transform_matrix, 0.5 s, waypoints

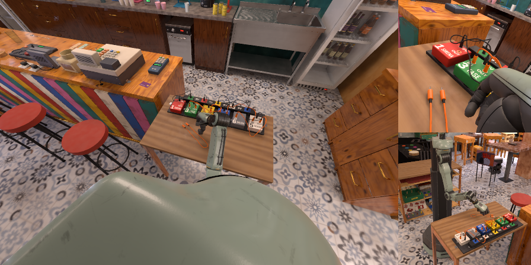R 483 354 63, -23 21 -95, 69 73 -1, 19, tips 22 28 129, 23 79 130, 8 52 89, -13 48 79. Base. Head 38 57. Camera 86 43 772, 44 34 -83, 61 -79 0
matrix: -0.688 0.688 -0.230 0.483 0.657 0.726 0.206 0.354 0.308 -0.009 -0.951 0.063; gripper: 0.019; thumb: 0.022 0.028 0.129; index: 0.023 0.079 0.130; middle: 0.008 0.052 0.089; ring: -0.013 0.048 0.079
base: 0.000 0.000 0.000
head: 0.655 0.988

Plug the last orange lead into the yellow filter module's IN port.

matrix: -0.397 0.901 -0.175 0.500 0.825 0.434 0.361 0.401 0.401 -0.001 -0.916 0.060; gripper: 0.014; thumb: 0.022 0.033 0.128; index: 0.023 0.080 0.131; middle: 0.008 0.053 0.090; ring: -0.013 0.048 0.080
head: 0.653 0.988
